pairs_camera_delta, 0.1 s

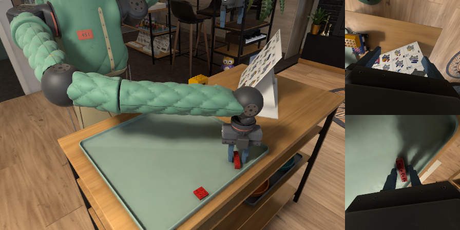R 209 138 745, 3 83 55, 99 4 -12, 32. L 291 -457 1140, 3 83 55, 82 -34 47, 110. Base. Camera 558, -3 -83 -55

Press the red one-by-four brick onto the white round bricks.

R: position x=-1 y=+0 z=+0 grip=-32 | L: position x=+0 y=+0 z=+0 rotation rx=+0.0 ry=+0.0 rz=+0.1 | base forward=+0 left=+0 turn_left=+0.0
